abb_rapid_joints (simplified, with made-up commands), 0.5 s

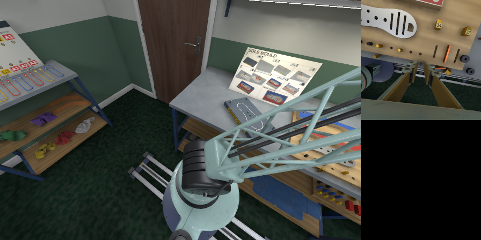R joints 150 32 109 0 39 -64, -582 -361 53, 0 0 -100, -100 -7 0, 23. Torso joints 21. Base. Camera 23 147 595, 36 -52 -77, -83 -56 0
MoveAbsJ [149.5,31.6,109.4,0.2,38.8,-63.6], v10, fine, tool0;
g_MoveTo 23.0;
Set_torso [20.5];
Set_base [0.0,0.0,0.0];

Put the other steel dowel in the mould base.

MoveAbsJ [149.5,32.1,109.7,0.2,37.9,-63.7], v20, fine, tool0;
